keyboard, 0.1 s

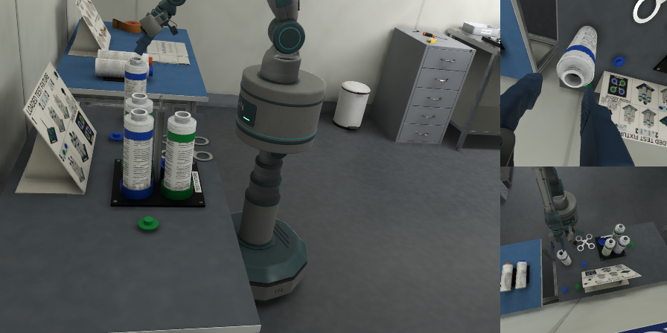R -337 524 1749, -47 88 -6, 13 0 -99, 66. Base. Camera 1584, 7 48 88, 99 -15 0

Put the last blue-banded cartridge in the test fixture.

> a1 f3 s1
